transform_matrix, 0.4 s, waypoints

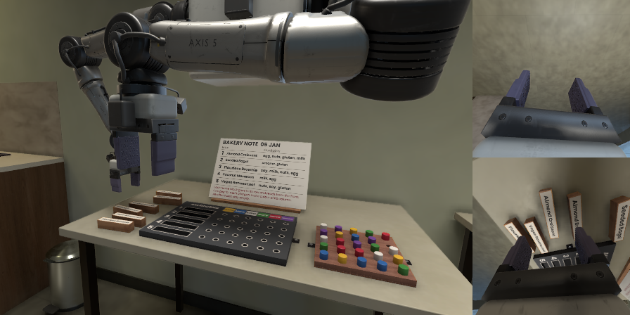R -12 -484 103, -1 0 -100, -100 6 1, 77. L 387 -47 296, 0 0 -100, 16 99 0, 69. Camera 698 223 372, -92 -34 -16, -35 94 2
right matrix: -0.058 -0.998 -0.005 -0.012 -0.998 0.058 0.000 -0.484 0.001 0.005 -1.000 0.103; gripper: 0.077
left matrix: -0.987 0.159 0.004 0.387 0.159 0.987 -0.001 -0.047 -0.004 0.000 -1.000 0.296; gripper: 0.069

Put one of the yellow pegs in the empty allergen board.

right matrix: -0.059 -0.998 -0.005 -0.013 -0.998 0.059 -0.001 -0.484 0.002 0.005 -1.000 0.091; gripper: 0.038
left matrix: -0.881 0.472 0.001 0.274 0.472 0.881 0.002 0.021 0.000 0.002 -1.000 0.225; gripper: 0.034
